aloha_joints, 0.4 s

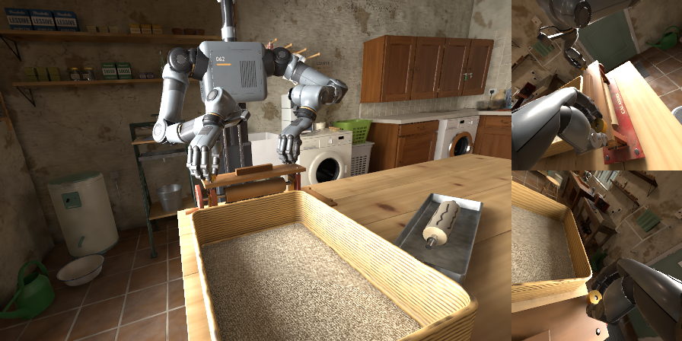R joints 8 22 -32 113 -15 -100 76, 510 -211 981, 0 -2 -100, 71 -70 1, 26, tips 16 27 124, 26 69 124, 6 69 124, -14 64 121. L joints 29 55 -51 122 65 -56 -15, 460 69 978, -1 1 -100, -27 96 1, 25, tips 16 -26 124, 25 -69 125, 6 -67 124, -14 -62 121. Torso joints 797. Base. Camera 1149 -296 1163, -91 31 -28, 34 94 -6
[0.509, 0.957, -0.884, 2.124, 1.140, -0.970, -0.258, 0.26, 0.016, -0.026, 0.124, 0.025, -0.069, 0.125, 0.006, -0.067, 0.124, -0.014, -0.062, 0.121, 0.136, 0.383, -0.562, 1.964, -0.258, -1.746, 1.333, 0.27, 0.016, 0.027, 0.124, 0.026, 0.069, 0.124, 0.006, 0.069, 0.124, -0.014, 0.064, 0.121, 0.797, 0.000, 0.000, 0.000]

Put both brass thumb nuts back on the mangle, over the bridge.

[0.263, 0.777, -0.865, 2.218, 0.331, -1.170, 0.628, 0.63, 0.016, -0.007, 0.124, 0.028, -0.087, 0.125, 0.006, -0.090, 0.124, -0.016, -0.086, 0.121, 0.042, 0.634, -0.504, 2.121, 0.095, -1.352, 0.839, 0.67, 0.016, 0.003, 0.123, 0.028, 0.090, 0.124, 0.006, 0.089, 0.124, -0.015, 0.081, 0.121, 0.797, 0.000, 0.000, 0.000]
